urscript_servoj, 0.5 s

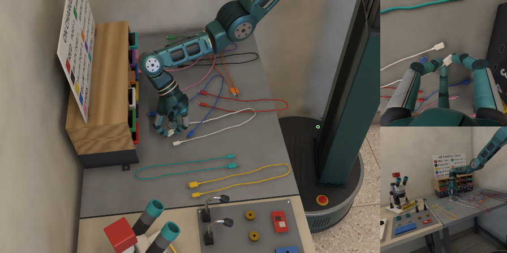R joints -30 41 45 34 -105 57, 470 298 37, 6 5 -100, 91 -42 4, 15, tips 0 -10 153, 24 14 153, -8 5 153. Torso joints 680. Base. Camera 245 1081 1058, 13 -61 -78, -99 -14 -6
servoj([-0.5298, 0.7202, 0.7862, 0.5854, -1.8318, 0.9957])
rq_move(229)
set_thumb([0.000, -0.010, 0.153])
set_index([0.024, 0.014, 0.153])
set_middle([-0.008, 0.005, 0.153])
set_torso([0.680])
set_base([0.000, 0.000, 0.0000])

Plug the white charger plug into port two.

rq_move(255)
set_thumb([0.000, 0.000, 0.149])
set_index([0.018, 0.010, 0.155])
set_middle([0.002, -0.001, 0.146])
